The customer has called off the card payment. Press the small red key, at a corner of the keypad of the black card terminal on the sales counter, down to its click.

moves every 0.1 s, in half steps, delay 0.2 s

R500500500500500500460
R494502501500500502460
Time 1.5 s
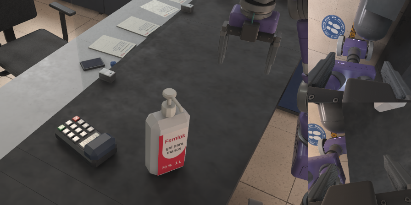C541 R553619415500600500407500537094e600598459 L632630346500600500407500536094e685605387

R486508504498500502460
R469516509499500506500
R452522515497500509500
R434530518496500513460
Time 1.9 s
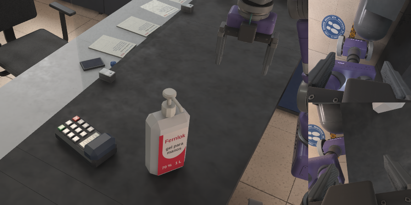C541 R551620415499600499407499536088e600598459 L632630346500600500407500537094e685605387

R420536520494500517460
R408538520495500519460
R400540519495498519462
R395542518495498521500
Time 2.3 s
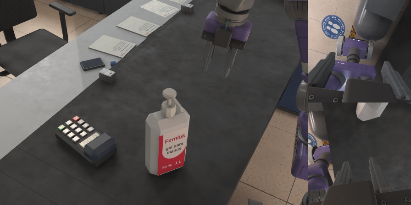C541 R536627419488599496407491537030e599599460 L632630346500600500407500537094e685605387

R394540518493500521500
R393538516493500521500
R391540514493500521500
R391542512495500521500
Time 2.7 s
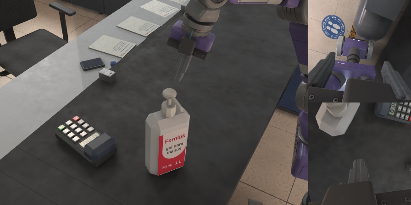C541 R513636423475596492409479537000e594601458 L632630346500600500407500537094e685605387

R393540512495500523500
R394540510493500523500
R394542508493500521500
R394546508493500521500
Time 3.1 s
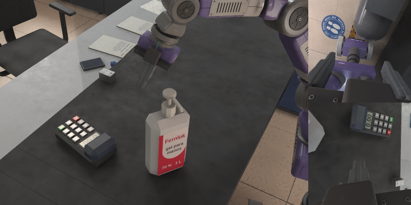C541 R490644426460591489413467538000e586605453 L632630346500600500407500537094e685605387

R396548506493498521500
R402548505493498521500
R408550504495500519500
R419548502494500517500
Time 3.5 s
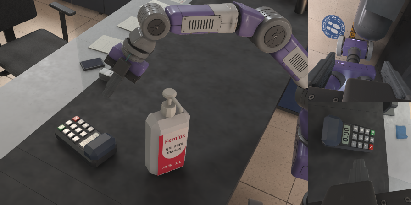C541 R468654428447584484419456539000e574615450 L632630346500600500407500537094e685605387

R435544500494500515500
R453534499496500513500
R469524499497500509500
R484512498499500504500
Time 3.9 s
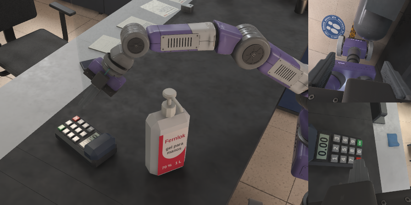C541 R452664429438576481424449540000e563627449 L632630346500600500407500537094e685605387

R494506501500500502500
R500500500
hold
hold
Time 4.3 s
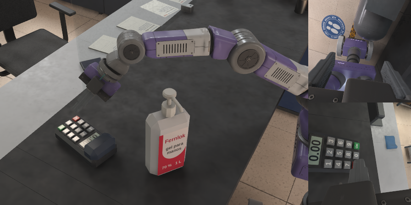C541 R449667429436574481426447540000e561631449 L632630346500600500407500537094e685605387

R494506499
R484514498
R479524497
R481530497
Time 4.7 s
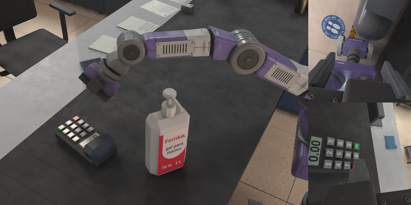C541 R449667428436574481426446541000e561631449 L632630346500600500407500537094e685605387

R490526498
R496520499
R500518500
R500520500
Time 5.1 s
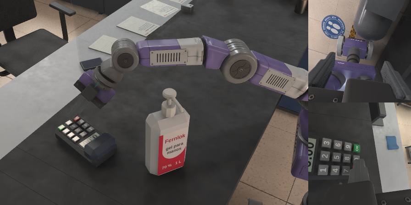C541 R445673428436574481426447541000e557638448 L632630346500600500407500537094e685605387

R500518500
R500520500
R500520500
hold
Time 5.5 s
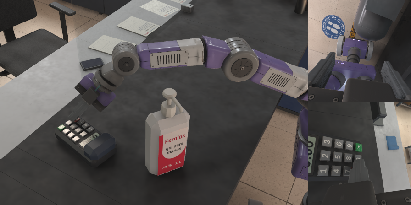C541 R445675428435573481427446541000e557637448 L632630346500600500407500537094e685605387

hold
R500494500
R502466502501500496540
R519434505500500498540
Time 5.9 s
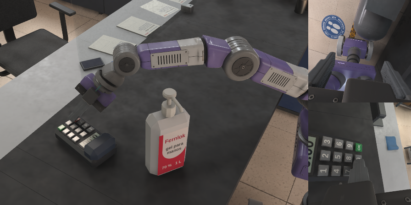C541 R445675428435573481427446541000e558636448 L632630346500600500407500537094e685605387

R540414512500500500540
R557410518500500500540
R562422519500500500540
R555440516500500500540
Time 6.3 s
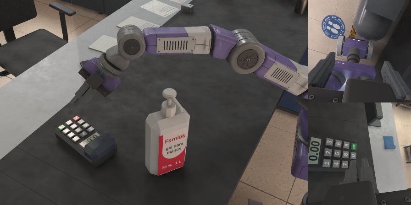C541 R451661430436574481426446540017e561631449 L632630346500600500407500537094e684606387

R544458512500500498540
R525478506500500498540
R509494503
hold
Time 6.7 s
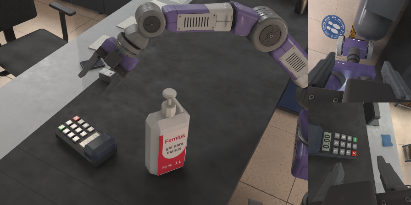C541 R462649433436574481426447541075e572616453 L632630346500600500407500537094e684606387

hold
hold
hold
hold
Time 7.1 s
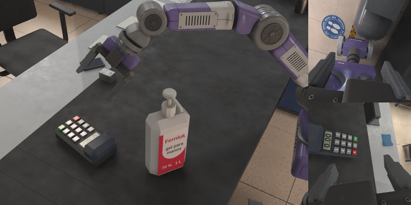C541 R462649433436574481426447541093e573615453 L632630346500600500407500537094e685605387

hold
hold
hold
hold
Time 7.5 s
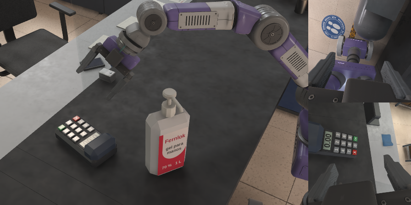C541 R462649433436574481426447541093e573615453 L632630346500600500407500537094e685605387

hold
hold
hold
hold
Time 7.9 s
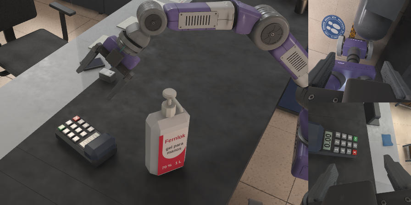C541 R462649433436574481426447541093e573615453 L632630346500600500407500537094e685605387

done
